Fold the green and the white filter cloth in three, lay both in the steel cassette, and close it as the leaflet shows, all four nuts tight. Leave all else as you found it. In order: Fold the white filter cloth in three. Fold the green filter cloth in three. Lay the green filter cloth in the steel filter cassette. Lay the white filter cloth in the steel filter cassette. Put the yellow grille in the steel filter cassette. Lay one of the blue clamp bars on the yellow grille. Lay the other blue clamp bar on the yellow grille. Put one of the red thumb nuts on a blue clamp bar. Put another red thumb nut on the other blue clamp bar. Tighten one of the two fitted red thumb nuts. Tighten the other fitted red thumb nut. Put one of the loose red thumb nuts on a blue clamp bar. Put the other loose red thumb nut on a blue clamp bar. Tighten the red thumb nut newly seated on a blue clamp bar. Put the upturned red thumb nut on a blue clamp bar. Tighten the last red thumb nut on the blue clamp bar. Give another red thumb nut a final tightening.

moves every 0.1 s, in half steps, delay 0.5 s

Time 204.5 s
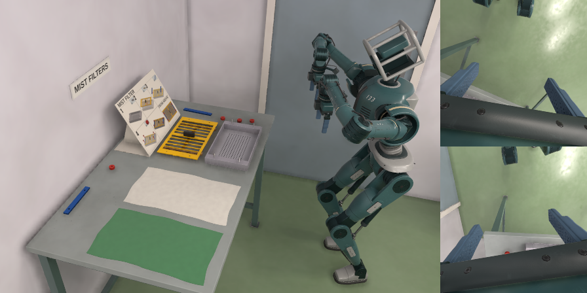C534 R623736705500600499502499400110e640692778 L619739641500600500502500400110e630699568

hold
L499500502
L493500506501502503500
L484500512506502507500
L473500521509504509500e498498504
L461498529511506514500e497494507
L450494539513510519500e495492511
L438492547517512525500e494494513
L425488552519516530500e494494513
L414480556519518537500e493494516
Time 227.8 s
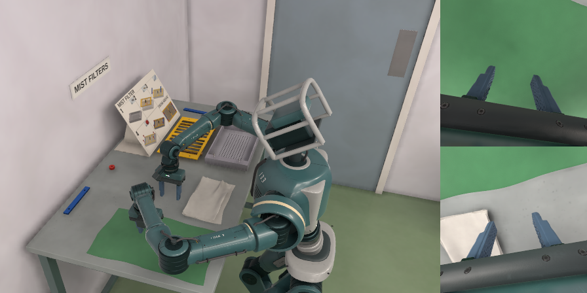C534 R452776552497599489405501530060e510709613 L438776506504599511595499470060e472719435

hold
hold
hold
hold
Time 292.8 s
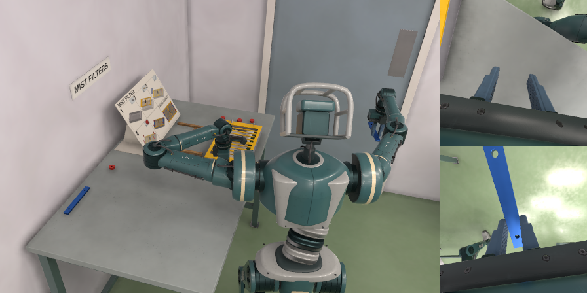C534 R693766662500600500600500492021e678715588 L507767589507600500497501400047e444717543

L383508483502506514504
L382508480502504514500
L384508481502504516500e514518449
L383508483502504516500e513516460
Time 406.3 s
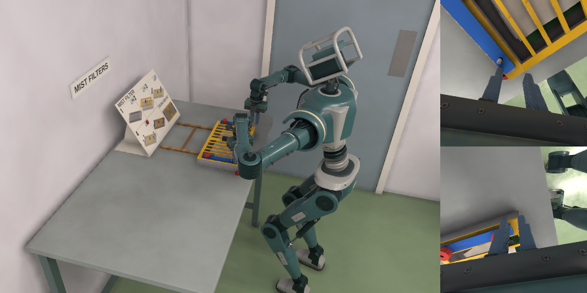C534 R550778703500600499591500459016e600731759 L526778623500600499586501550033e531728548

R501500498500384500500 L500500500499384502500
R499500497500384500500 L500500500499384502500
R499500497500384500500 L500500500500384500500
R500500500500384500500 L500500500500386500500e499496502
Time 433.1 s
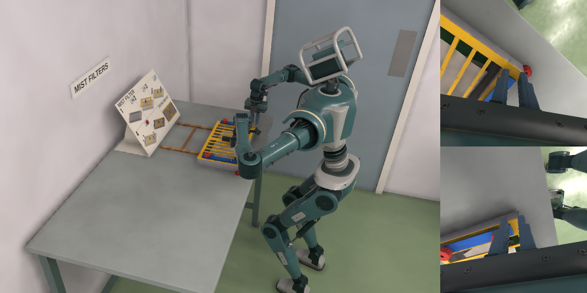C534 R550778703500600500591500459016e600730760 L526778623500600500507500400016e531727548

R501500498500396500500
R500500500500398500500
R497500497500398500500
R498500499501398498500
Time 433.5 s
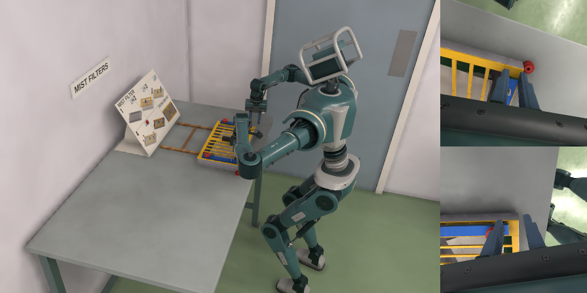C534 R550778704499600499600501502033e601730760 L526778623500600500479500402016e531728548

R500500500501396498500
R502500501500398500500
R500500500500398500500
R500500500500398500500
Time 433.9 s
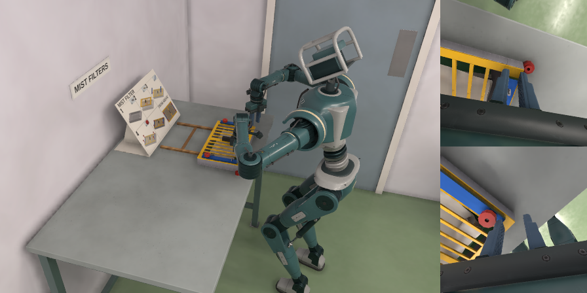C534 R550778703499600499572501569033e601729760 L526778623500600500480500402016e531728548

R500500500500404500500
R500500500500440500500
R500500500500486500483
R500500500500536500500
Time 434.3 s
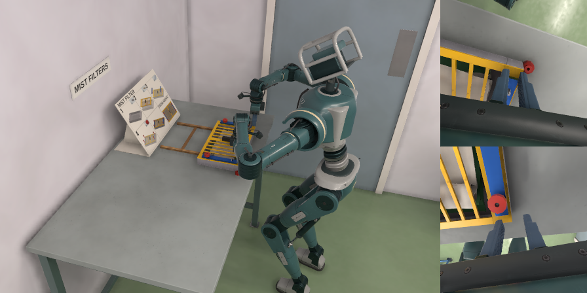C534 R550778703500600499506501600033e600728760 L526778623500600500480500402016e531728548

R500500500500572500500
R500500500500592500500e503496503
R500500500500590500500
R500500500500558500500
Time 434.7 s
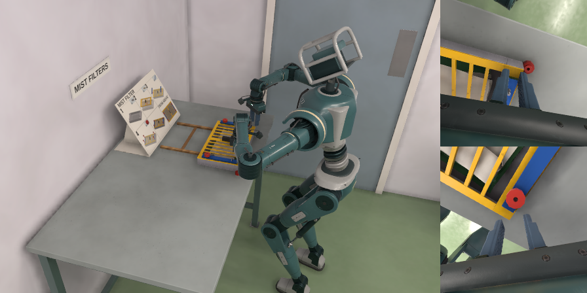C534 R550778703500600499447501585033e600728760 L526778623500600500480500402016e531728548

R500500500
hold
hold
R500500500500542500500 L500500500500542500500e499494502
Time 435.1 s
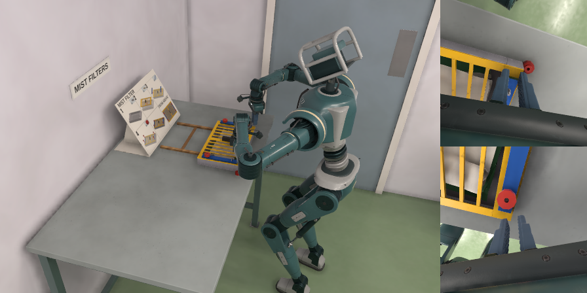C534 R550778703500600499486501599016e600728760 L526778623500600500480500402016e531728548

R500500500500584500500 L500500500501584498500
R500500500499602502500 L500500500501602498500
R500500500500596500500 L500500500500596500500
R500500500500562500500 L500500500500562500500
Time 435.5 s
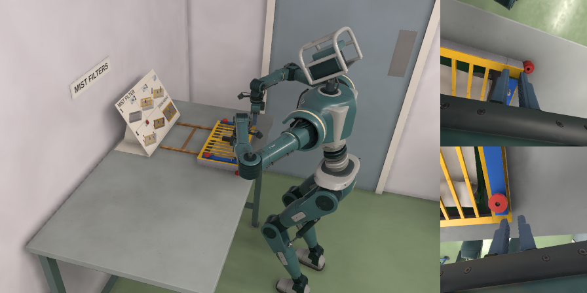C534 R550778703500600499512501599016e600728760 L526778623500600500480500402016e531728548

L500500500498526499500
hold
R500500500500500500500
hold
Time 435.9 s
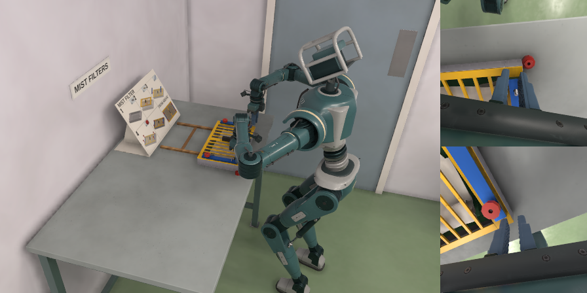C534 R550778703499600499556501583016e601728760 L526778623500600500437500422016e531727548

hold
R500500500500540500500 L500500500500458500517
R500500500500582500500 L500500500500416500500
R500500500500602500500 L500500500499398502500
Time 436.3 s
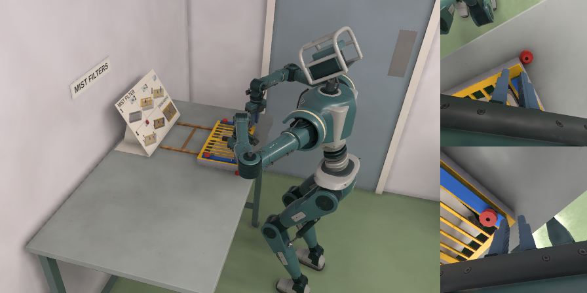C534 R550778703499600499576501565016e600729760 L526778623500600499418500443016e531727548

R500500500500596500500 L500500500499398502500e500494496
R500500500500562500500 L500500500501398503500
R500500500500524500500 L500500500501398503500
L500500500500398500500
L500500500500396500500
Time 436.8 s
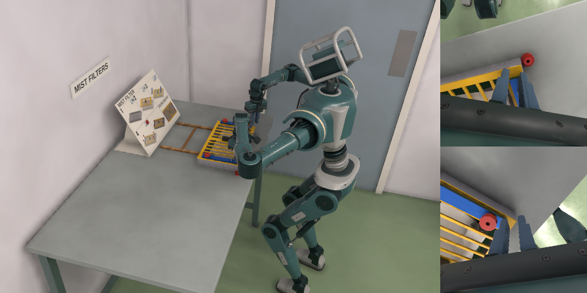C534 R550778703500600499591501540016e600729760 L526778623500600499438500422016e531727548

L500500500499396502500
L500500500499398502500
L500500500500398500500
L500500500500398500500
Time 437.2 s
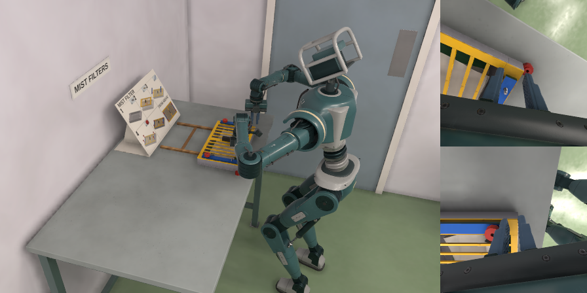C534 R550778703500600499600500495016e600730759 L526778623499600500507500400033e531727548

L500500500499398502500e500494496
L500500500499404502500
L500500500499440502500
L500500500500486500483
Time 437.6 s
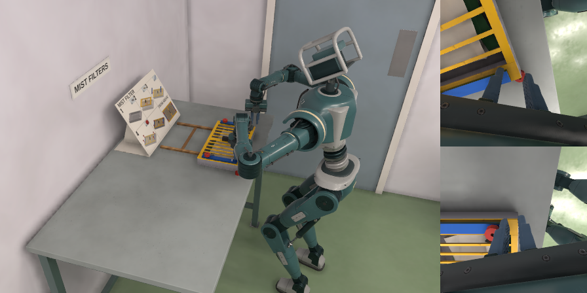C534 R550778703500600499600500496016e600730759 L526778623500600499573500431033e531727548

L500500500500538500500
L500500500501576498500
L500500500501596498500
L500500500501600498500
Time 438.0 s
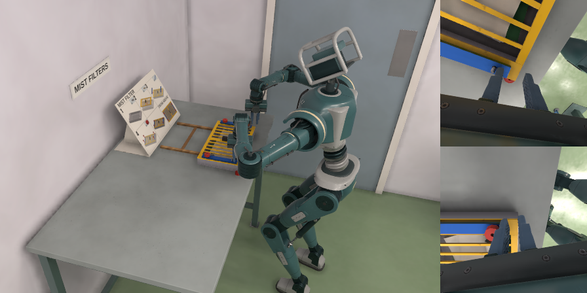C534 R550778703500600499600500496016e600730759 L526778623500600500600500497033e531727548

L500500500500600500500
L500500500500594500500
L500500500500560500500
L500500500500524500500
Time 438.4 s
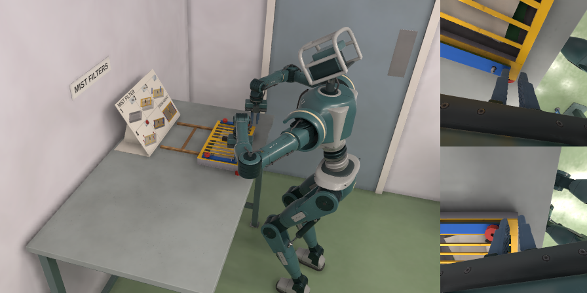C534 R550778703500600500600500496016e600730759 L526778623500600500598500479016e531727548

hold
hold
R500500500500546500500 L500500500501540498500
R500500500499584502500 L500500500501582498500
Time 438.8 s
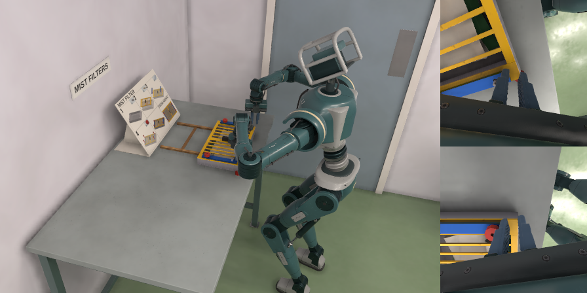C534 R550778703500600500600500496016e600730759 L526778623500600500560500420016e531727548

R500500500499564502500 L500500500501602498500e500494500
R500500500500516500517 L500500500500598500500
R500500500501462498500 L500500500500562500500
R500500500501424498500
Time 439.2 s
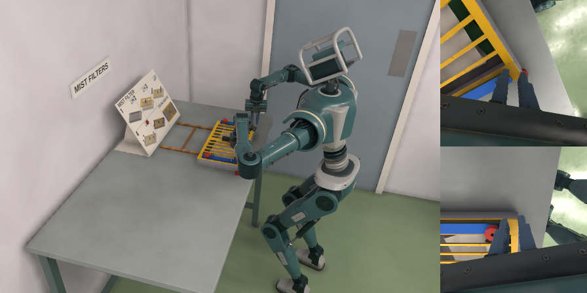C534 R550778703500600500600500496016e600730759 L526778623499600500551500414016e531728548

R500500500500404500500 L500500500500504500500
R499500497500398500500
R499500497500396500500
R500500500500396500500
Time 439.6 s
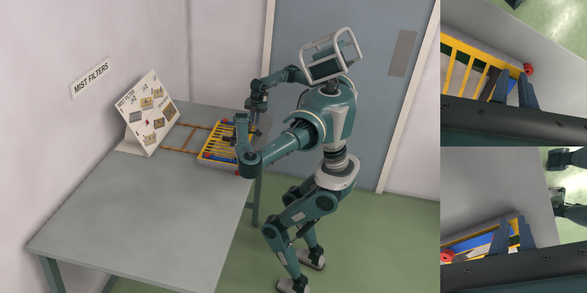C534 R550778703499600499591500459018e600731760 L526778623500600500490500401016e531727548

R500500500500398500500e503490503
R497500497500398500500
R499500497500396500500
R500500500500398500500
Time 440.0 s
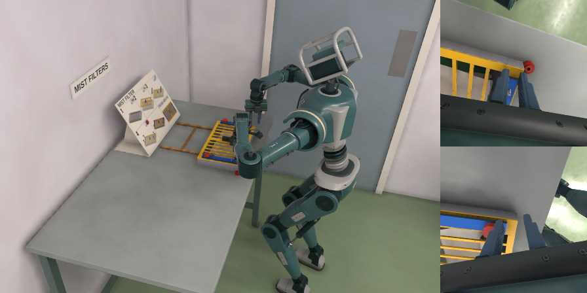C534 R550778703500600500598500520033e600730759 L526778623500600500479500402016e531727548

R502500501500398500500
R500500500501398498500
R500500500501398498500
R500500500500404500500
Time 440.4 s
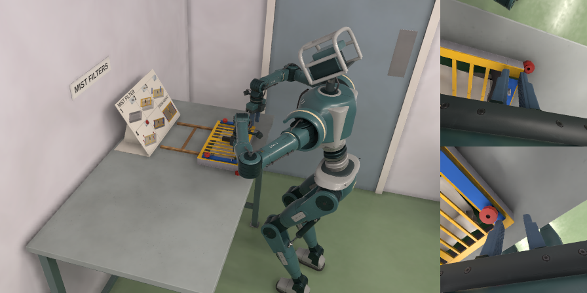C534 R550778703499600500559501581033e600728760 L526778623500600500479500402016e531727548

R500500500500440500500
R500500500500486500483
R500500500500536500500
R500500500500572500500
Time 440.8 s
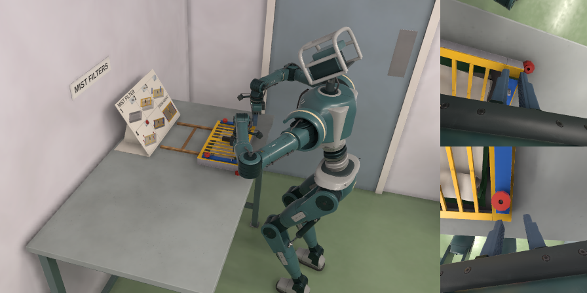C534 R550778703500600499489501599033e600728760 L526778623500600500479500402016e531727548

R500500500499590502500
R500500500499588502500
R500500500500558500500
hold
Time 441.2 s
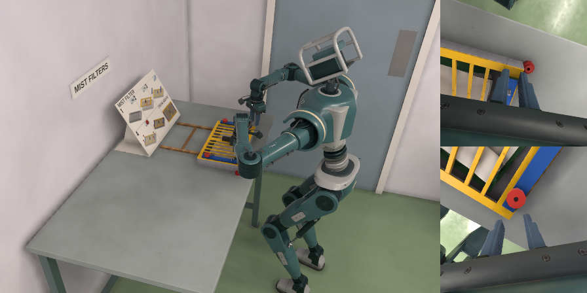C534 R550778703500600499448500585029e600728760 L526778623500600500479500402016e531727548

hold
hold
R500500500500542500500 L500500500500542500500
R500500500500584500500 L500500500501582498500
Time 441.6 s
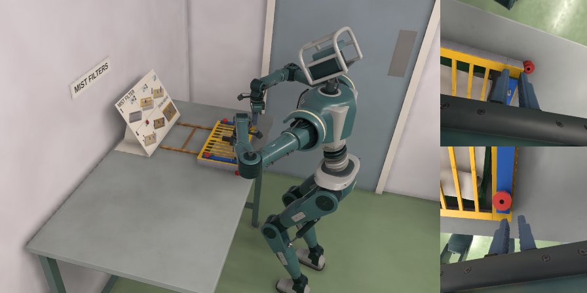C534 R550778703499600499502501600016e601728760 L526778623500600500479500402016e531727548

R500500500499602502500e500496500 L500500500499602497500
R500500500499596502500 L500500500500596500500
R500500500498562499500 L500500500500562500500
R500500500498524499500 L500500500500524500500
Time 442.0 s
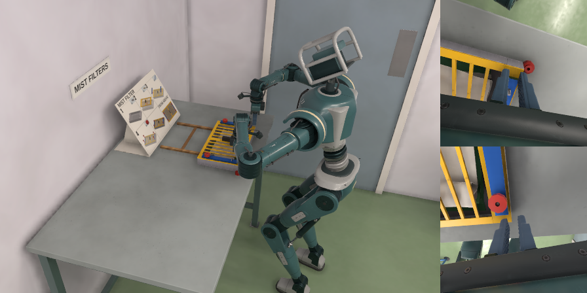C534 R550778703500600500512501599016e600729760 L526778623500600500479500402016e531727548

hold
hold
R500500500500540500500 L500500500500544500500
R500500500500582500500 L500500500500582500500
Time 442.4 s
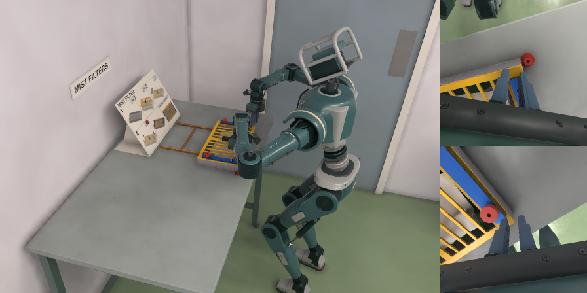C534 R550778703499600500569501572016e600728760 L526778623500600500425500434016e531727548

R500500500500602500500 L500500500500564500500
R500500500500598500500 L500500500500516500517
R500500500500562500500 L501500498500462500500
R500500500500524500500 L501500498500422500500
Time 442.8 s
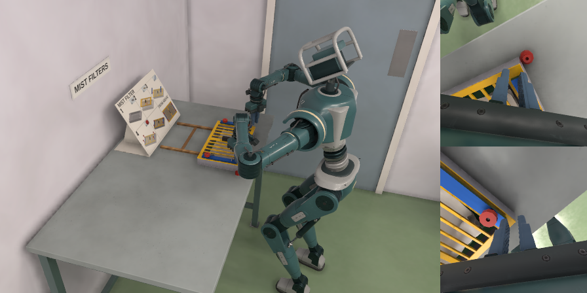C534 R550778703499600499577501564016e601729760 L526778623500600500418500442016e531727548

L500500500500404500500e499496502
L500500500500400500500
L500500500499398502500
L500500500499396502500
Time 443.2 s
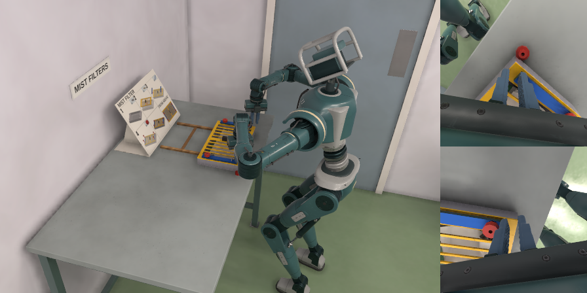C534 R550778703499600499600501505016e601729760 L526778623499600500403499477018e531727548

L499500502500398500500
L500500500500398500500
L500500500499398502500
L500500500499398502500e500494496
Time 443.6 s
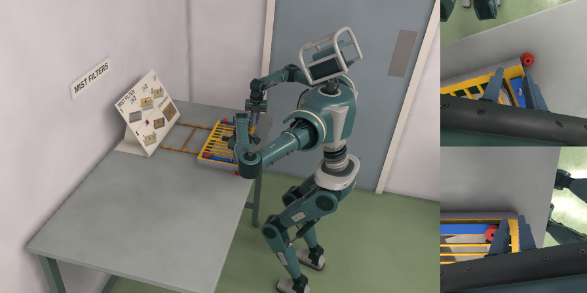C534 R550778703499600499600500495016e600730760 L526778623500600500435500424033e531727548

L500500500501398503500
L500500500499398502500
L500500500500398500500
L500500500500404500500
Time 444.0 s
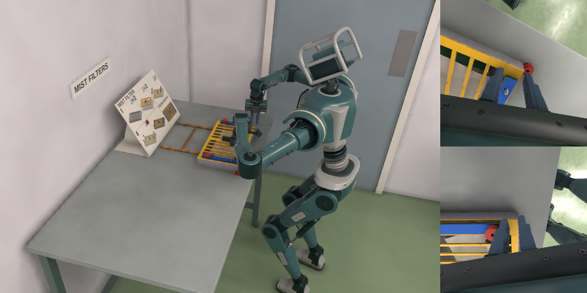C534 R550778703500600499600500495016e600730760 L526778623500600500503500400033e531727548

L500500500500440500500
L500500500500486500483
L500500500500536500500
L500500500500572500500
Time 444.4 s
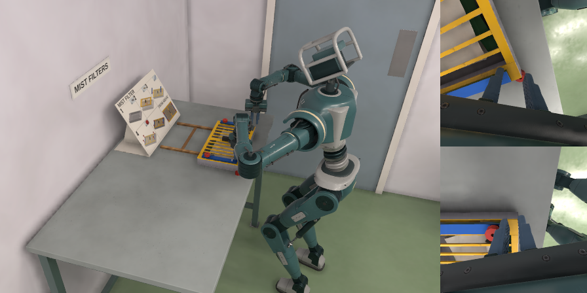C534 R550778703499600499600500495016e600730760 L526778623500600499570500429033e531727548

L500500500500590500500
L500500500501588498500
L500500500501558498500
hold
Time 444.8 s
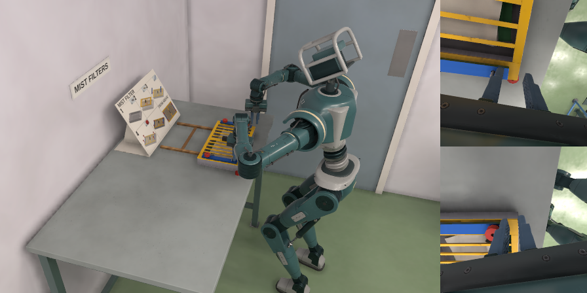C534 R550778703499600499600500495016e600730760 L526778623500600500594500465030e531727548

hold
hold
R500500500500460500517 L500500500500542500500
R500500500500418500500 L500500500500584500500e500492496
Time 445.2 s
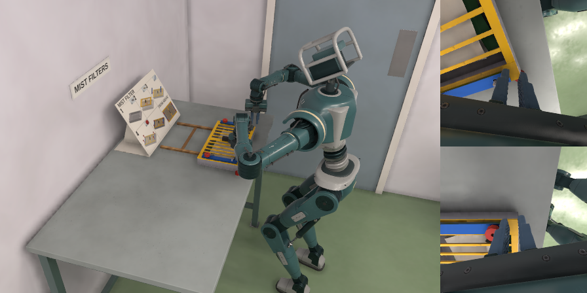C534 R550778703499600499600500495016e600730760 L526778623500600499560500420016e531728548

R500500500500398500500 L500500500500602500500
R500500500500398500500 L500500500501596498500
R501500498500396500500 L500500500501562498500
R499500497500396500500 L498500499500524500500
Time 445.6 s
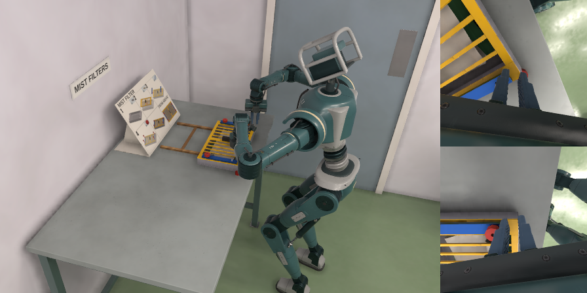C534 R550778703499600499600500495016e600730760 L526778623500600500551500414016e531728548

R499500497502398501500
R500500500500398500500
R500500500500396500500
R500500500500398500500e500492500
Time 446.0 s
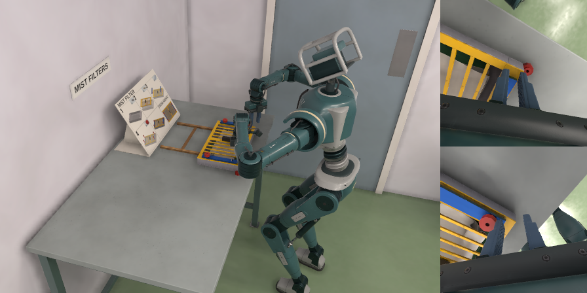C534 R550778704500600499583501556032e601729760 L526778623500600500489500401016e531727548

R500500500502398501500
R500500500500398500500
R500500500500398500500
R500500500500406500500
